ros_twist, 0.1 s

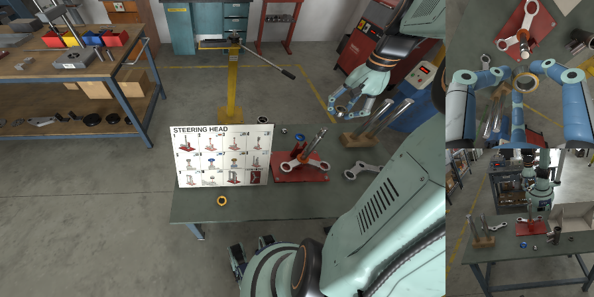R 345 -287 380, 0 -1 -100, 100 0 0, 36, tips 0 -22 143, 26 10 146, -26 10 145. Base. Camera 45 193 734, 57 -14 -81, -24 -97 0

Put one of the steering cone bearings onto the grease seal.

twist: {linear: {x: -0.004, y: 0.009, z: -0.023}, angular: {x: 0.00, y: 0.00, z: 0.00}}
gripper: {position: 0.022}
thumb: {thumb_x: 0.000, thumb_y: 0.000, thumb_z: 0.000}
index: {index_x: 0.000, index_y: 0.000, index_z: 0.000}
middle: {middle_x: 0.000, middle_y: 0.000, middle_z: 0.000}
cmd_vel: {linear: {x: 0.000, y: 0.000}, angular: {z: 0.00}}
